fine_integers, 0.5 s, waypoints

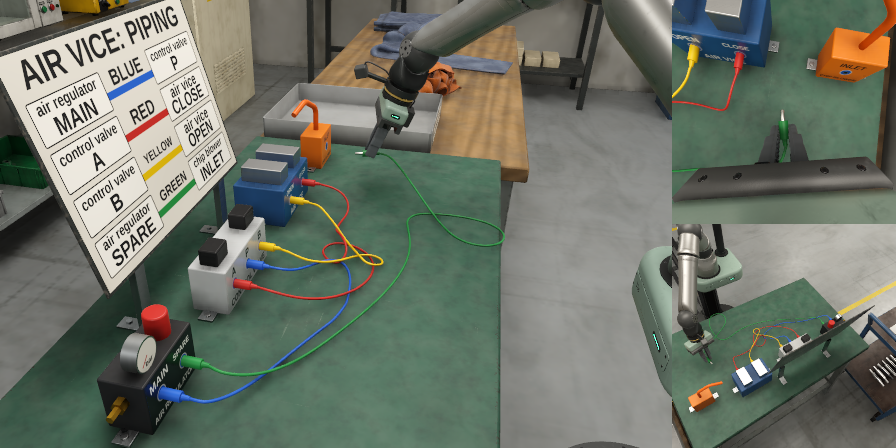R 642 -257 86, 38 1 -93, 23 -97 8, 12. Camera 450 863 567, 20 -84 -50, -97 -24 1
64216,-25720,8623,30278,3733,5952,1233

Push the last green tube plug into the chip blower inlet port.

70085,-35390,5958,29910,250,5844,31
